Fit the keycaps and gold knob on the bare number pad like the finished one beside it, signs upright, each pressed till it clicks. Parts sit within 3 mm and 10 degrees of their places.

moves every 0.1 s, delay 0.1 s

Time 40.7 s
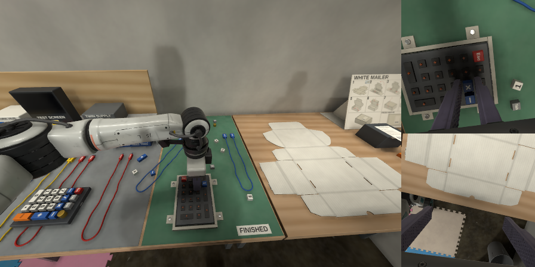C539 R630553295500600500599500515128e625499221 L495611314500600500494500600026e423541290 E492539

hold
hold
L501494500
L502489500500500500486
L502492500
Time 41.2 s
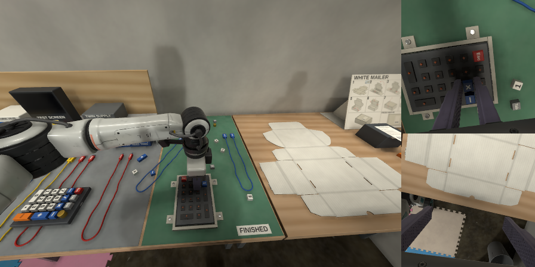C539 R630553295500600500599500515128e625499221 L495611314500600500494500600021e424541290 E492539

hold
L500500500
hold
L500504500
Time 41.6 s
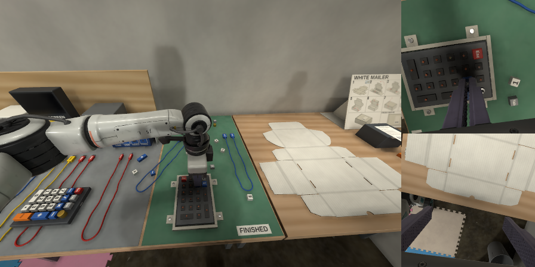C539 R630553295500600500599500515128e625499221 L495608314500600500494500600005e424540290 E492539

L500507500
L500509500
L500511500
L500514500
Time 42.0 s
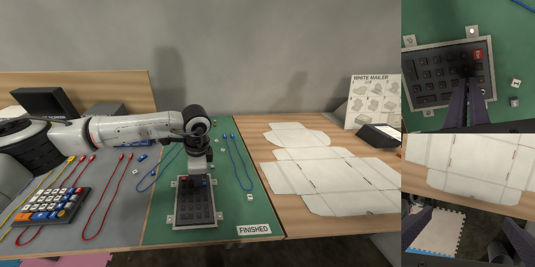C539 R630553295500600500599500515128e625499221 L495610314500600501494499600005e424540290 E492539

L500516500
hold
hold
L500505500
L500495500499500500524
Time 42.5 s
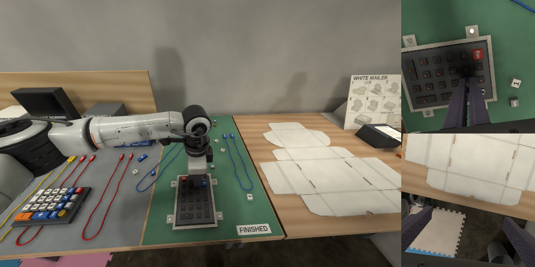C539 R630553295500600500599500515128e625499222 L495610315500600501494499600005e424541291 E492539

L499489500
L497485500
L489484498
L480481496
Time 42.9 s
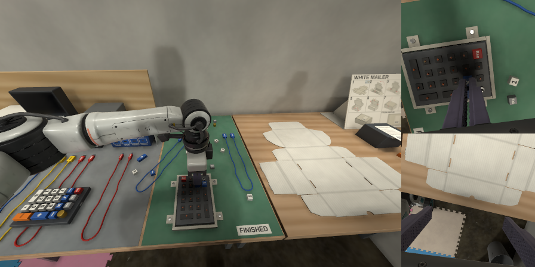C539 R630553295500600500599500515128e625499221 L495606314500600500494500600005e423538290 E492539

L468480494
L456482492
L445485490
L439488489
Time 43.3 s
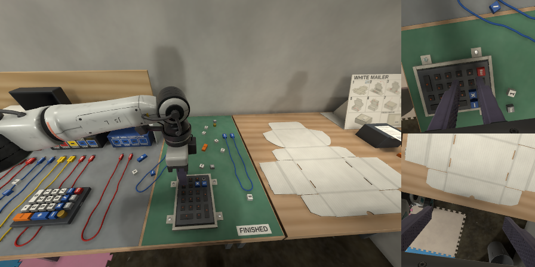C539 R630553295499600500599501515128e625499221 L484599312500600500494500600029e410535286 E492539

L436491488
L435492487
L435493488
L435495488
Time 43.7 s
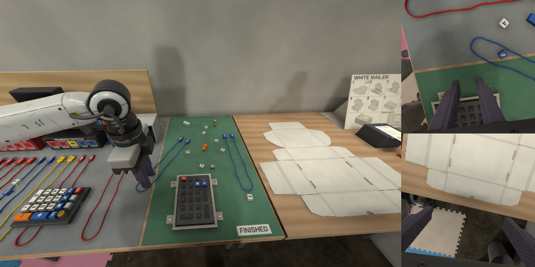C539 R630553295499600500599501515128e625499221 L458594307501600501494500600029e387534271 E492539

L435496488
L436497488
L441497488
L448497490
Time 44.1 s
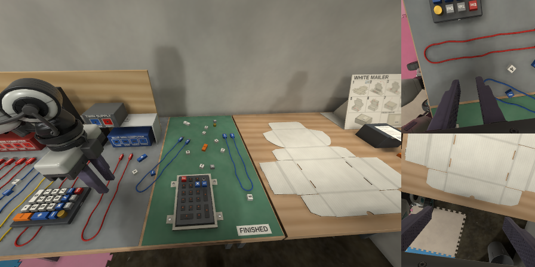C539 R630553295499600500599501515128e625499221 L426591301501600500494500600029e371535250 E492539

L458497492
L467498494
L478499496
L487499498
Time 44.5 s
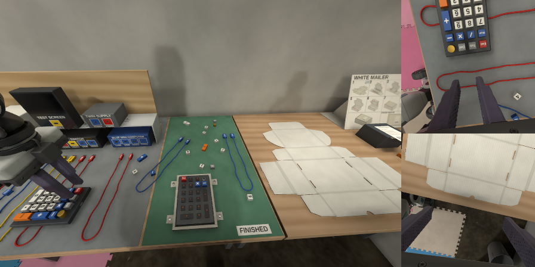C539 R630553295499600500599501515128e625499221 L407590297501600500494500600029e365536236 E492539

L494499499
hold
hold
hold
B501500504
